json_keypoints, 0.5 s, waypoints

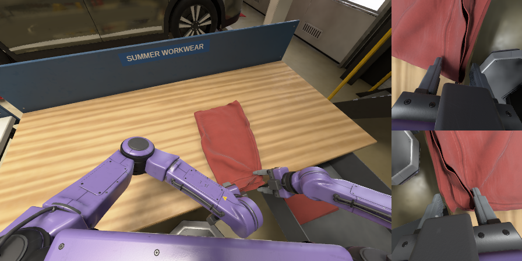R 339 -244 838, 29 44 -85, 87 25 43, 56. L 287 -118 836, 50 -1 -87, -81 -36 -46, 53. Base. Head 3 54. Camera 123 3 1471, 58 3 -81, 5 -100 0
{"right": {"points": [304.5, -296.8, 940.2, 306.2, -253.6, 822.0, 372.4, -234.5, 854.4]}, "left": {"points": [227.8, -116.4, 939.7, 258.0, -131.2, 818.9, 316.9, -104.7, 852.2]}, "base": [0.0, 0.0, 0.000], "head": [0.050, 0.949]}

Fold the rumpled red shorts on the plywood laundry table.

{"right": {"points": [301.3, -297.3, 940.2, 312.0, -251.7, 826.6, 359.0, -237.9, 849.3]}, "left": {"points": [227.7, -116.0, 940.7, 264.5, -128.3, 823.9, 309.2, -108.2, 848.7]}, "base": [0.0, 0.0, -0.001]}
